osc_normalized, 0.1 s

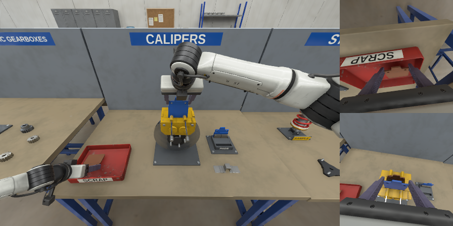R 625 -56 1104, 64 -2 -77, -4 -100 0, 84. L 535 399 773, 61 1 -79, -2 100 0, 83. Base. Camera 159 -3 1367, 82 -3 -57, -3 -100 0

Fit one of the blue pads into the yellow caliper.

[0.000, -0.005, -0.023, 0.000, 0.000, 0.000, -0.15, 0.003, 0.001, -0.019, 0.000, 0.000, 0.000, -0.15, 0.000, 0.000, 0.000]
